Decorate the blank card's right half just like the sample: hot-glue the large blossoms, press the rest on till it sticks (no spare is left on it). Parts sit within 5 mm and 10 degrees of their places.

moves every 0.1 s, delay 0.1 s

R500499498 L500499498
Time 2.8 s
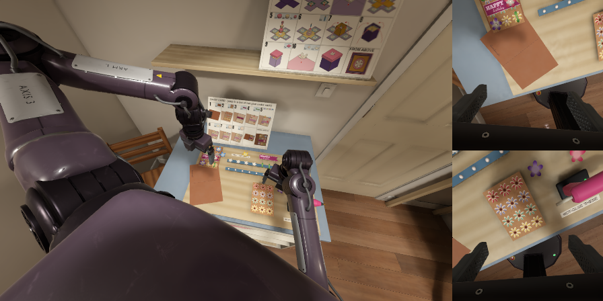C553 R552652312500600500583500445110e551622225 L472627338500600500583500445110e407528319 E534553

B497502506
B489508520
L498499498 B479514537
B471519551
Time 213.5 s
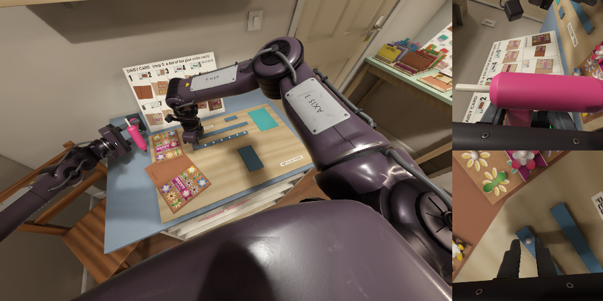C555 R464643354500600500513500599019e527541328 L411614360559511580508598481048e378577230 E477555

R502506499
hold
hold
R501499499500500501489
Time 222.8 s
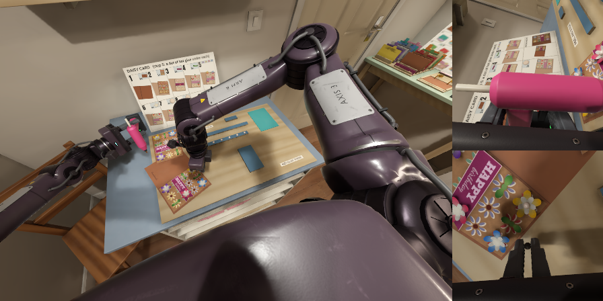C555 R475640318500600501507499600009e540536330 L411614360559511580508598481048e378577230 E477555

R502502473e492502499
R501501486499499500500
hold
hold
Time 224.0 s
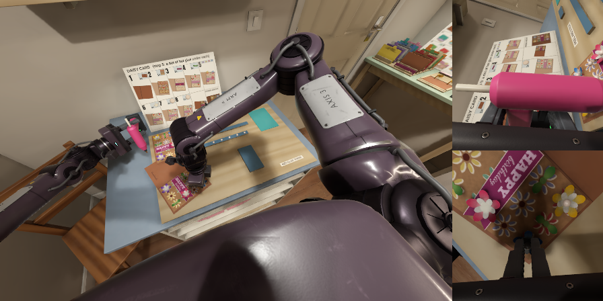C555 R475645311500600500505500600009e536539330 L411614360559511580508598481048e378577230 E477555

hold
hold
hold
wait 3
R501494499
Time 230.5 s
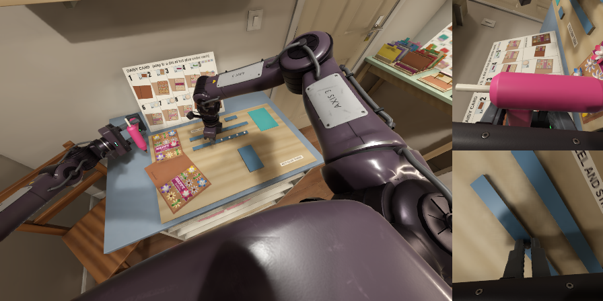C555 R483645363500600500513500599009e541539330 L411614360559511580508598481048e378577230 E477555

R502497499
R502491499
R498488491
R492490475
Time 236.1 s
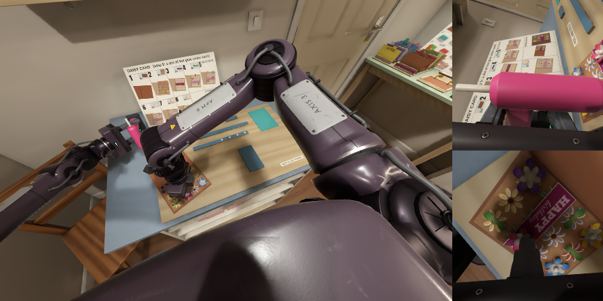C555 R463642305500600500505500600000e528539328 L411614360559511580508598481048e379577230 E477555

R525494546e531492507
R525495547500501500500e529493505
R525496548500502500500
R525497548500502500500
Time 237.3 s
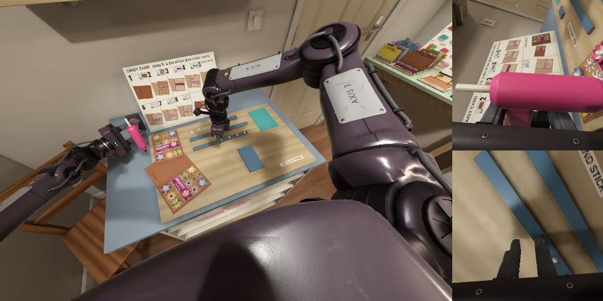C555 R492640363499600500512500599019e551536330 L411614360559511580508598481048e378577230 E477555

R503500503
hold
hold
hold
hold
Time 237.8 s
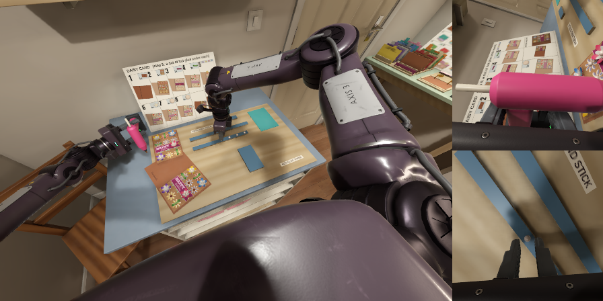C555 R493640367500600500512500599019e551536330 L411614360559511580508598481048e378577230 E477555

R500499498
hold
hold
R501500499
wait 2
R501505500
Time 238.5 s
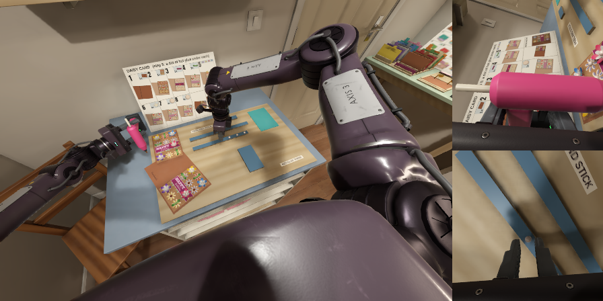C555 R493640366500600500512500599019e551536330 L411614360559511580508598481048e378577230 E477555

R501510500500501500500
R501511500
R501510500
R501506499
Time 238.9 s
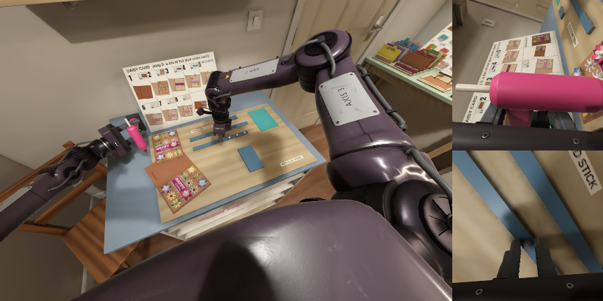C555 R493645367500600500513500599019e549539331 L411614360559511580508598481048e378577230 E477555

hold
R501500499500500500489
hold
hold
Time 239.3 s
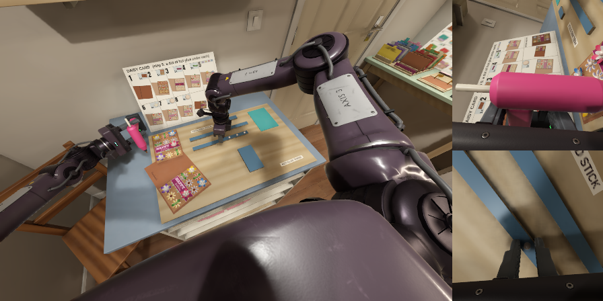C555 R493646367500600500513500599019e549539331 L411614360559511580508598481048e378577230 E477555

hold
R501500499500500500500
hold
R501500499500500500497
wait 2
R501494499
R499489497
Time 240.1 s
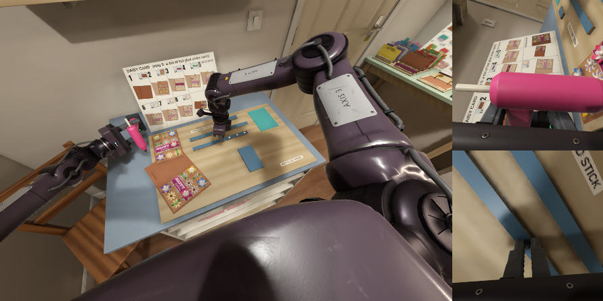C555 R493646367500600500513500599009e549539331 L411614360559511580508598481048e378577230 E477555

R489489486500499500500
R478492472
R471494464500499500500
R468495461500499500500
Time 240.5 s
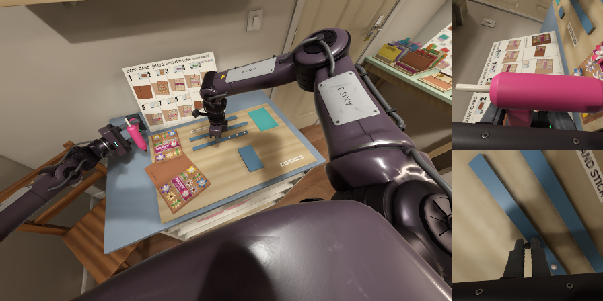C555 R486641359500600500512500599009e546537330 L411614360559511580508598481048e378577230 E477555

R467496460500498500500
R468496460
R468497461500499501500e472501496
R468498461500498501500
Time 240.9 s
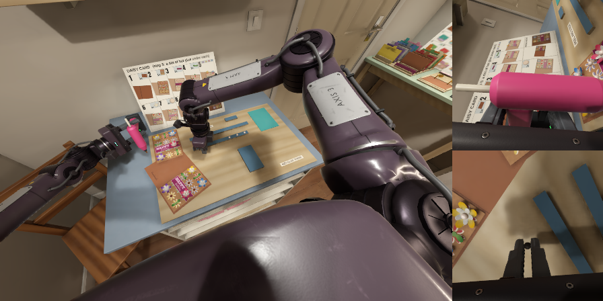C555 R471640341500600500510500599009e536538329 L411614360559511580508598481048e378576230 E477555

R467498461
R468499460499499500500
R468500461500499500500
R468501461500498500500e464504486
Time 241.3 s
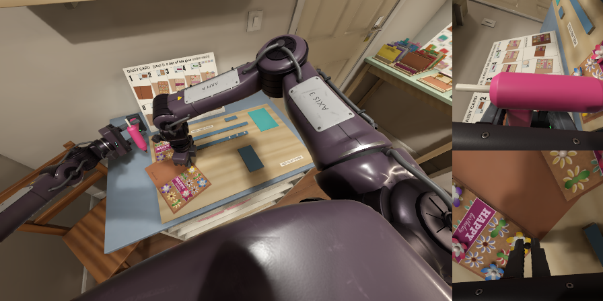C555 R456640324500600500508500600009e523540326 L411615360559511580508598481048e378577230 E477555

R469501461
R470501463500499501500
R476502470500499501500
R484501480
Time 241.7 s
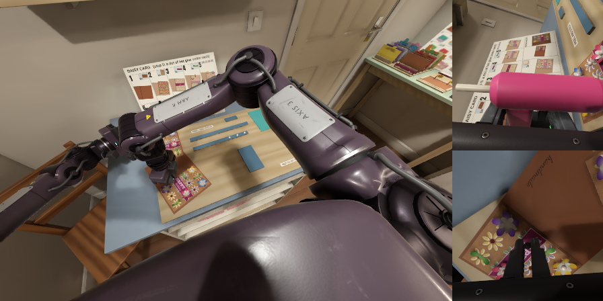C555 R443641308500600500506500600009e509543319 L411615360559511580508598481048e379577230 E477555

R493500490
hold
hold
R501499499
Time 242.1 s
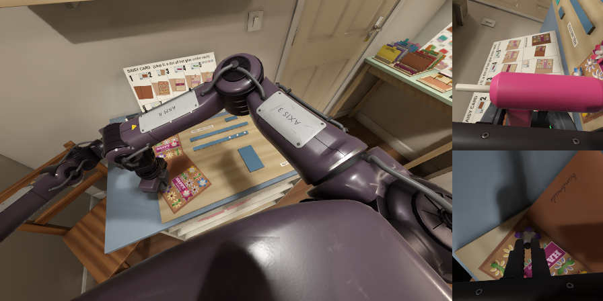C555 R440641304500600500506500600009e507543318 L412615360559511580508598481048e379577231 E477555

R501499499
R501502499
R501506500
R501509500
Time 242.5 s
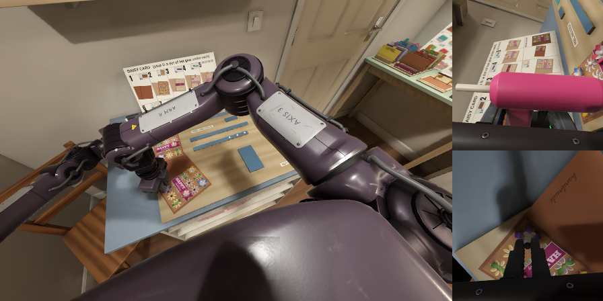C555 R439642304500600500506500600009e507544318 L411615360559511580508598481048e378577230 E477555

R501509500
R501506499500499499505
hold
hold
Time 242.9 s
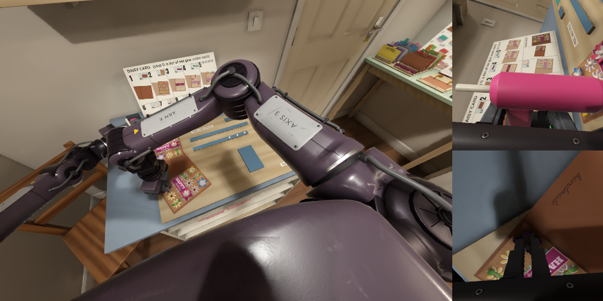C555 R439645304500600500505500600009e506546317 L411615360559511580508598481048e378577230 E477555

hold
hold
hold
hold
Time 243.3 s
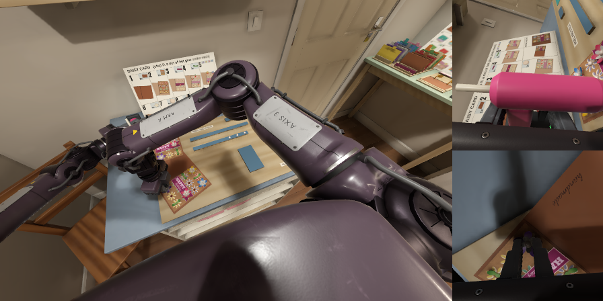C555 R439645304501600500505500600014e506546317 L411615360559511580508598481048e378577230 E477555

hold
hold
hold
R502499500
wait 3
R502494499
R502490499500500501486
hold
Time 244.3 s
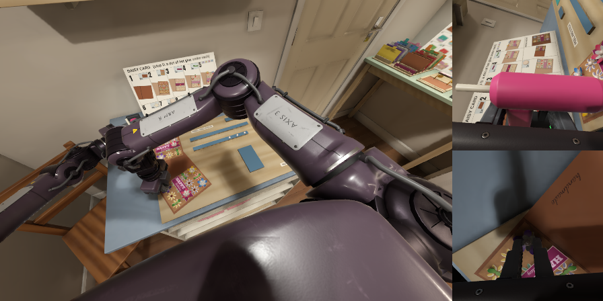C555 R439644304500600500505500600014e506545317 L411615360559511580508598481048e379577230 E477555

R502498499
hold
R501499499
hold
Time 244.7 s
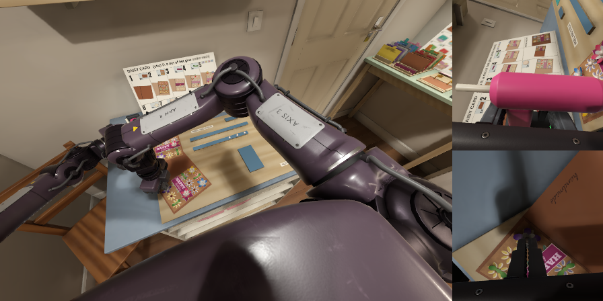C555 R439643304500600500505500600000e507545318 L411615360559511580508598481048e378577230 E477555

R501500499
R502503499
R502507499
R502507500
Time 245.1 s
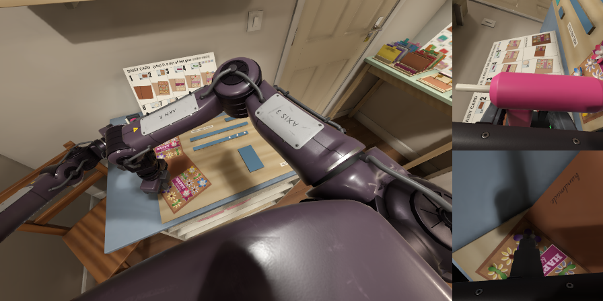C555 R439644304500600500505500600000e507545318 L411615360559511580508598481048e378577230 E477555

R501506500e496502497
R501504500
R501505500
R501506500
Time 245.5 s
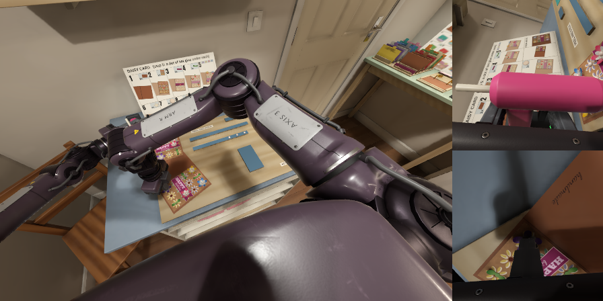C555 R439646305500600500505500600000e505545318 L411614360559511580508598481048e378577231 E477555

hold
hold
hold
hold
hold
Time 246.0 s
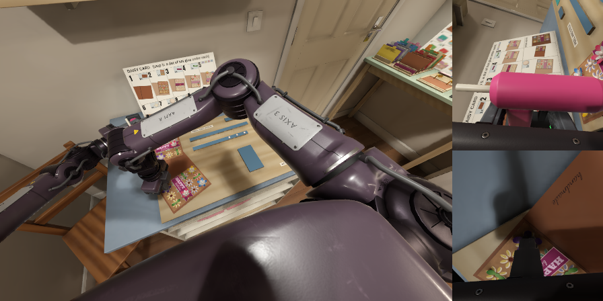C555 R439646305500600500505500600000e505545318 L411614360559511580508598481048e378577231 E477555

hold
R502498500
R503491501501501500519
R512486510
R523484520500501500500
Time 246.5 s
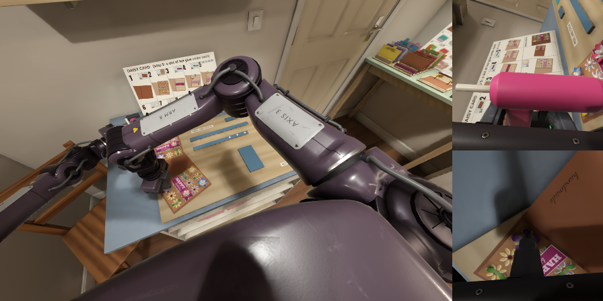C555 R440643305500600500505500600000e507544317 L411615360559511580508598481048e379577230 E477555

R532488529
R536493534500501500500e533491516
R537495536500501500500e534491514
R536495536500501500500e535492512
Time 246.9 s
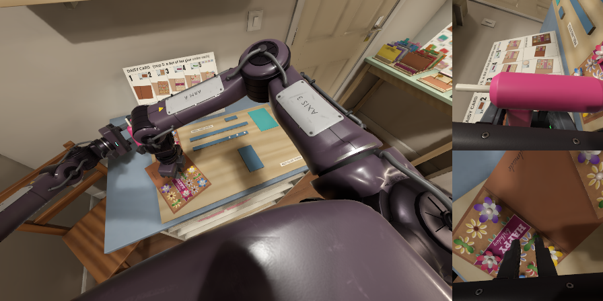C555 R455639321500600500507500600019e523539326 L411614360559511580508598481048e378577230 E477555

R537496535500501500500e535494510
R537497535500502500500e531495507
R537498536
R537499536500501500500
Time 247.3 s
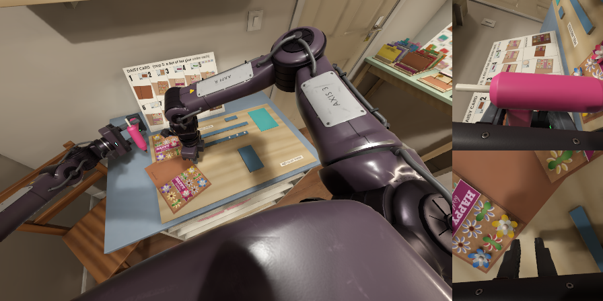C555 R469638335500600500509500600019e535537329 L411614360559511580508598481048e378577230 E477555

R537501536500501500500
R537502535500502500500
R537503535e521499500
R537503535501501500500
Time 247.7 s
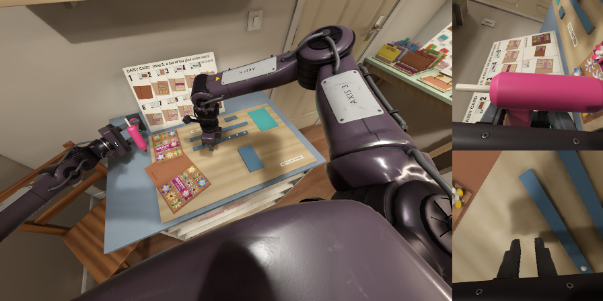C555 R487639353500600500511500599019e551536330 L411614360559511580508598481048e378576230 E477555

R536503536501501500500
R534503533500501500500
R528503526500501500500
R519502518
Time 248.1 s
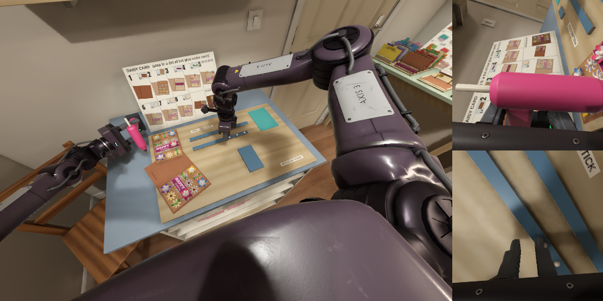C555 R500640366500600500512500599019e557536330 L411614360559511580508598481048e378576230 E477555

R510500508
R503499501
hold
hold
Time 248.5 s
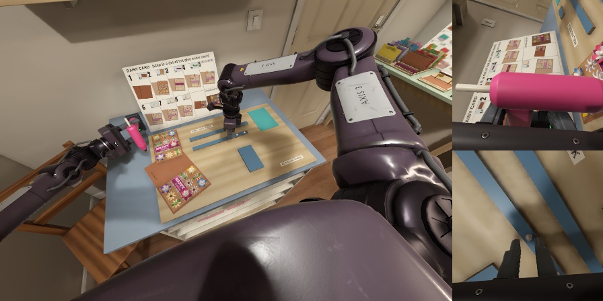C555 R503640370500600500513500599019e559537330 L411614360559511580508598481048e378576230 E477555

hold
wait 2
R500500499
hold
hold
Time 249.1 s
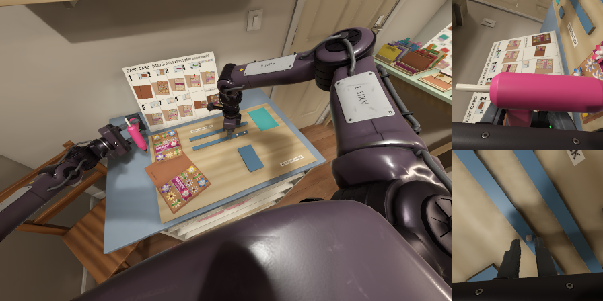C555 R503640370500600500513500599019e558537330 L411614360559511580508598481048e378576230 E477555

R501499499
hold
R501501500
R500506501
R500510501
R500511500
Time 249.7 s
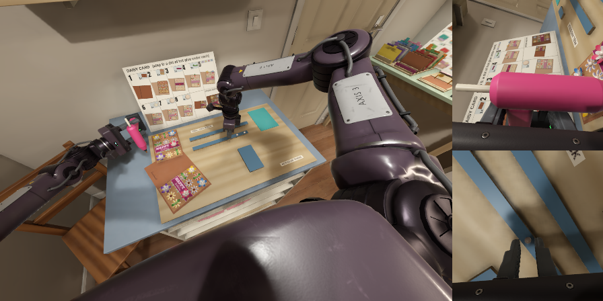C555 R503642371500600500513500599019e558538330 L411614360559511580508598481048e378576230 E477555

R501508499
R501503499500500500500
hold
hold
R501499499500500500489
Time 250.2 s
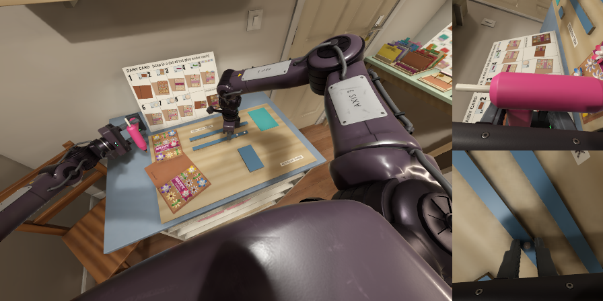C555 R503645371500600500513500599019e557540331 L411614360559511580508598481048e378576230 E477555

hold
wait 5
R501500499500500500497
hold
hold
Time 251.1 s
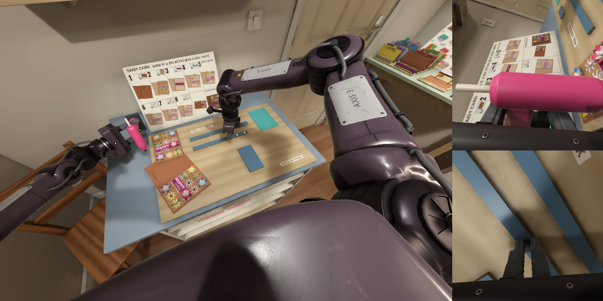C555 R503645371500600500513500599009e556540331 L411614360559511580508598481048e378576230 E477555

R501494500
R499489497
R489489483500494500500
R480493469500487500500
R473494461501484500500
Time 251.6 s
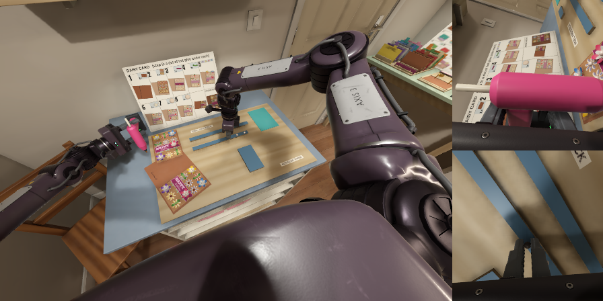C555 R501642368500600500509500600009e557538330 L411614360559511580508598481048e378576230 E477555

R470495457500483500500
R470496456500482500500e480494500
R471498456500482500500
R471499457500483500500
